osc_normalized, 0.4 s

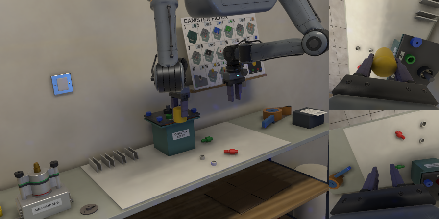R 209 -190 238, 0 0 -100, -1 100 0, 34. L 251 90 221, 2 3 -100, 100 2 2, 57. Base. Camera -977 865 651, 84 -48 -27, -52 -85 -9

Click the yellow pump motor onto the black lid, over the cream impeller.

[0.000, 0.000, 0.000, 0.000, 0.000, 0.000, 0.27, 0.524, -0.114, 0.254, -0.021, -0.006, -0.001, 0.04, 0.000, 0.000, 0.000]
